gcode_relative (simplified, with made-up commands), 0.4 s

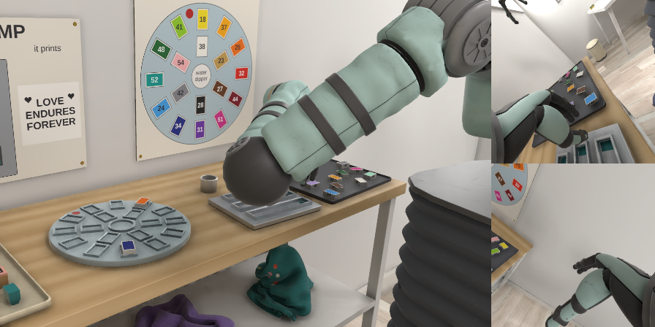R 506 -269 1109, 0 0 -100, 100 0 0, 81, tips 13 -10 103, 18 89 104, 3 90 105. L 392 150 854, 1 -3 -100, -47 88 -3, 25, tips 12 -21 104, 17 -58 105, 3 -58 105. Base. Camera -345 806 1199, 79 -53 -31, -55 -84 5

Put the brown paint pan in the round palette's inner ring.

T1 G91 G1 X0.1 Y-0.4 Z-0.1
T2 G91 G1 X9.7 Y-75.0 Z-0.1 A-0.2 B-0.3 C-25.3 S24.8
